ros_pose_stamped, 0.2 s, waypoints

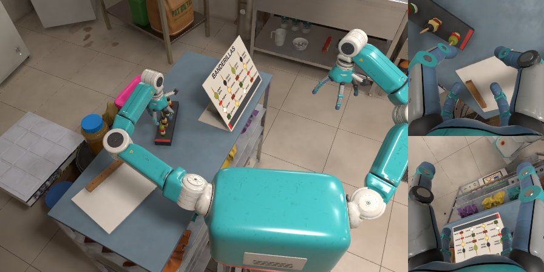R 440 -205 435, 0 0 -100, 0 100 0, 126, tips 0 -73 123, 72 0 123, 0 72 123, -72 0 123. L 453 479 234, 1 -1 -100, -19 -98 1, 69, tips 0 41 123, 42 0 123, 0 -41 124, -41 0 123. Base. Camera -491 124 1313, 61 11 -78, 12 -99 -5
right_pose: {position: {x: 0.4396, y: -0.2049, z: 0.4348}, orientation: {x: 0.000, y: -1.000, z: -0.001, w: 0.001}}
right_gripper: {position: 0.1261}
right_thumb: {thumb_x: 0.0000, thumb_y: -0.0726, thumb_z: 0.1232}
right_index: {index_x: 0.0724, index_y: 0.0000, index_z: 0.1233}
right_middle: {middle_x: 0.0000, middle_y: 0.0724, middle_z: 0.1233}
right_ring: {ring_x: -0.0724, ring_y: 0.0000, ring_z: 0.1233}
left_pose: {position: {x: 0.4534, y: 0.4790, z: 0.2345}, orientation: {x: 0.995, y: -0.097, z: 0.004, w: 0.007}}
left_gripper: {position: 0.0690}
left_thumb: {thumb_x: 0.0000, thumb_y: 0.0412, thumb_z: 0.1230}
left_index: {index_x: 0.0416, index_y: 0.0000, index_z: 0.1233}
left_middle: {middle_x: 0.0000, middle_y: -0.0412, middle_z: 0.1236}
left_ring: {ring_x: -0.0413, ring_y: 0.0000, ring_z: 0.1230}
base: {forward: 0.0000, left: 0.0000, turn_left: 0.000}

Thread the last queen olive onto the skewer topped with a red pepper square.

finished: true
